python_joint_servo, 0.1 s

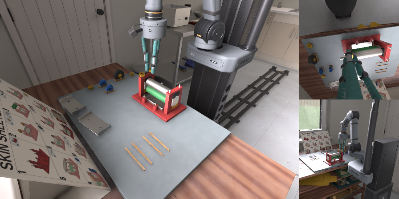R joints -25 41 8 120 -16 61 112, 472 -10 150, 0 0 -100, -58 82 0, 24. Torso joints 744. Base. Camera 914 474 467, -54 -60 -60, -76 65 3
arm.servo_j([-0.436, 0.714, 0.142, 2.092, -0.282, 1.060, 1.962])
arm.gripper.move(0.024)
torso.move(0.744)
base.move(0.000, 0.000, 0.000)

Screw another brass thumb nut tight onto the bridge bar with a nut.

arm.servo_j([-0.500, 0.803, 0.164, 2.066, -0.284, 1.064, 2.398])
arm.gripper.move(0.013)
